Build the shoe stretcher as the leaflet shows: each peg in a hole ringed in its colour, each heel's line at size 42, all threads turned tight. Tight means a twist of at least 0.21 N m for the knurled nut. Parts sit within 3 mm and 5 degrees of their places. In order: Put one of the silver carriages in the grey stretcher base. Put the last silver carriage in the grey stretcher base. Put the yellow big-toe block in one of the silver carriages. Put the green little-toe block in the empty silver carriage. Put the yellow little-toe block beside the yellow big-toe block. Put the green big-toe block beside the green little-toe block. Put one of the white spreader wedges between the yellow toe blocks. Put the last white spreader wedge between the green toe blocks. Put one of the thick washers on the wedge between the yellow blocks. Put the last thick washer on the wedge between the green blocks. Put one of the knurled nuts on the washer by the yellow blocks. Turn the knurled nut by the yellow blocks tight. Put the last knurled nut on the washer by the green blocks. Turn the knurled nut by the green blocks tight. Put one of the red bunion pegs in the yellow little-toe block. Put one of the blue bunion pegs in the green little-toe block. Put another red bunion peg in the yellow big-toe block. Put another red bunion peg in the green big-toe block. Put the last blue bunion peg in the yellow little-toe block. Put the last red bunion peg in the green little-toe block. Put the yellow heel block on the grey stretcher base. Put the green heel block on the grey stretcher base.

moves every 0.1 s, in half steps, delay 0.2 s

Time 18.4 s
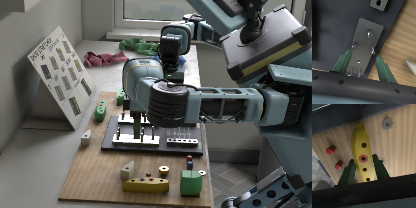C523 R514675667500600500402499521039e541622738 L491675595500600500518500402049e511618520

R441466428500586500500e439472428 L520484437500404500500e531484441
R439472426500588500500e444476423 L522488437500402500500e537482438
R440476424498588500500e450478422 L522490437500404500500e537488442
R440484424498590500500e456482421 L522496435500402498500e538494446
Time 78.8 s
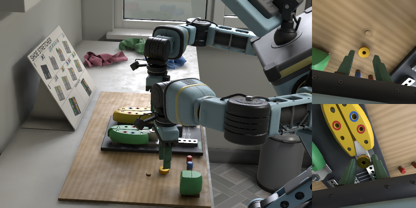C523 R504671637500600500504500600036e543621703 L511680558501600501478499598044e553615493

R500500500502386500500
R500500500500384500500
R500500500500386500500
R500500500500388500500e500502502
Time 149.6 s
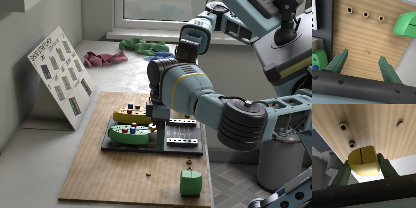C523 R531675684498594533400495508060e566611734 L508665560500600500495500400072e551618495

R494494430449498502500
R494494430449500502500
R493494432449500502500
R493492432449498502500
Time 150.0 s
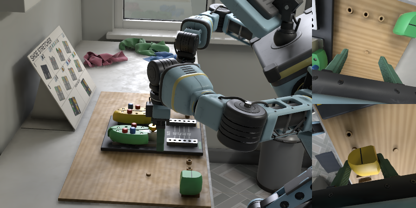C523 R529674669496600497400496508060e570615738 L508665560500600500495500400072e551618495

R495492432449498502500e515524515
R495492432449498502500
R493490432449498502500
R493492432449500502500
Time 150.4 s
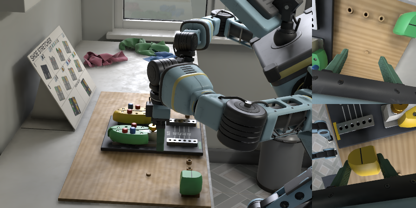C523 R528672655495592461400498508060e572620741 L508665560500600500495500400072e551618495

R494492436449500502500
R495494444455498501500
R497496452462498501500
R497502464472500501500
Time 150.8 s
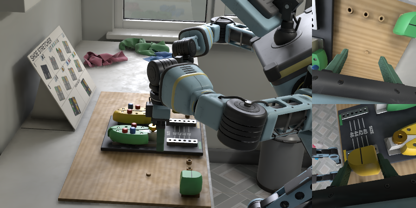C523 R527671642494575434400499507060e573627742 L508665560500600500495500400072e551618495

R497506476480500502500
R498506488490500500500
Re500500502
hold
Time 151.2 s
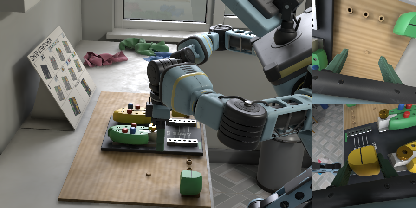C523 R526671634494559419400499507060e573635742 L508665560500600500495500400072e551618495

hold
hold
R500502502500498500500
R500506502
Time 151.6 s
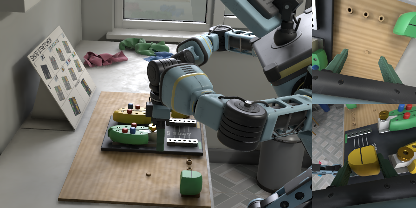C523 R526671634494558418400500507060e573635741 L508665560500600500495500400072e551618495

R502510500
R502512498
R500514500
R500514500
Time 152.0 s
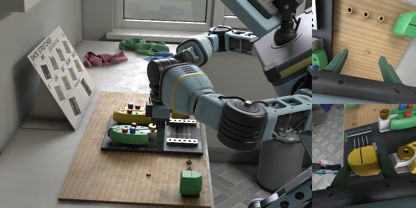C523 R526673634495558418400500506060e573636741 L508665560500600500495500400072e551618495

R500512500
R500512500
R500510500
R500506500
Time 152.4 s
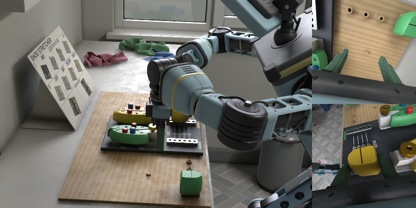C523 R526676634495558418400500506060e573637741 L508665560500600500495500400072e551618495

hold
hold
R500502500500500500510
R500502500500500500508
